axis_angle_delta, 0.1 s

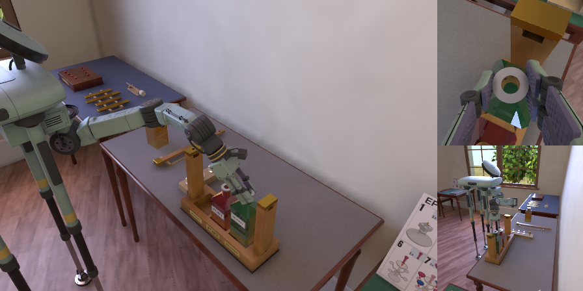R 480 -715 1000, 24 -58 -78, -93 -37 -1, 36. Base. Camera -95 -1180 1692, 57 59 -57, 71 -70 -1

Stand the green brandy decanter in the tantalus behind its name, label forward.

position: -0.1 0.1 -0.3; rotation: -0.68 -0.32 -0.67 0.1; gripper: 2.3
base: 0.0 0.0 0.0
